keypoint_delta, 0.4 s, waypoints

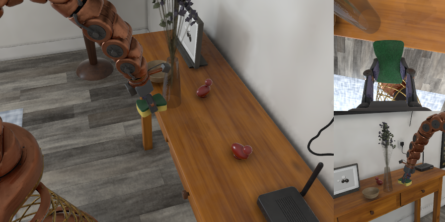R -50 693 765, 23 96 18, 47 5 -88, 44. Camera 793, 1 69 72, 100 -1 0

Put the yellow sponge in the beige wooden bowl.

R437486573504501492495500498
